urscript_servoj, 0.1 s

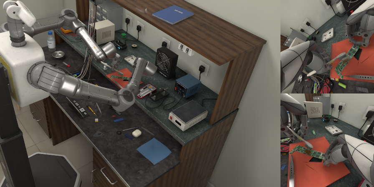R joints 52 32 -40 73 87 -63 -2, 720 -79 172, -34 37 -87, 73 68 0, 0, tips 19 46 122, 21 57 124, 7 48 68, -11 46 61. L joints 84 28 -93 101 55 -95 117, 649 28 222, -9 14 -99, -90 -44 1, 6, tips 17 -38 134, 25 -61 135, 7 -60 135, -12 -60 131. Torso joints 773. Base. Camera -344 -1241 1341, 55 55 -63, 75 -65 9
servoj([0.9079, 0.5530, -0.7029, 1.2778, 1.5108, -1.0923, -0.0273]) # right
rq_move(255) # right
set_thumb([0.019, 0.046, 0.122]) # right
set_index([0.021, 0.057, 0.124]) # right
set_middle([0.007, 0.048, 0.068]) # right
set_ring([-0.011, 0.046, 0.061]) # right
servoj([1.4728, 0.4957, -1.6166, 1.7708, 0.9676, -1.6642, 2.0460]) # left
rq_move(240) # left
set_thumb([0.017, -0.038, 0.134]) # left
set_index([0.025, -0.061, 0.135]) # left
set_middle([0.007, -0.060, 0.135]) # left
set_ring([-0.012, -0.060, 0.131]) # left
set_torso([0.773])
set_base([0.000, 0.000, 0.0000])

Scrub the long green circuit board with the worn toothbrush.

servoj([0.9069, 0.5509, -0.7040, 1.2740, 1.5109, -1.0918, -0.0299]) # right
set_thumb([0.020, 0.056, 0.119]) # right
set_index([0.021, 0.048, 0.119]) # right
servoj([1.4623, 0.4580, -1.6291, 1.7469, 0.9702, -1.6818, 2.0547]) # left
rq_move(255) # left
set_thumb([0.012, -0.060, 0.126]) # left
set_index([0.023, -0.049, 0.131]) # left
set_middle([0.006, -0.052, 0.131]) # left
set_ring([-0.011, -0.059, 0.130]) # left
set_base([0.000, 0.000, 0.0005])
